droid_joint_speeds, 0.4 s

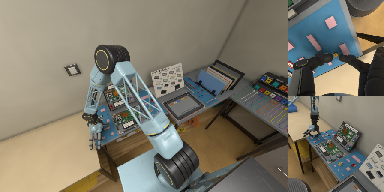R joints -10 52 26 113 -39 27 -88, 546 318 25, -8 3 -100, -88 47 8, 15, tips 0 -20 158, 30 122 159, 0 18 160, -30 125 157. Torso joints 564. Base. Camera 12 168 935, 62 -30 -72, -44 -90 0

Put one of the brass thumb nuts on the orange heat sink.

[-0.01, 0.01, 0.01, -0.01, 0.00, 0.01, -0.01, 0.90, 0.000, 0.000, 0.000, 0.000, 0.000, 0.000, 0.000, 0.000, 0.000, 0.000, 0.000, 0.000, 0.000, 0.000, 0.000, 0.000]
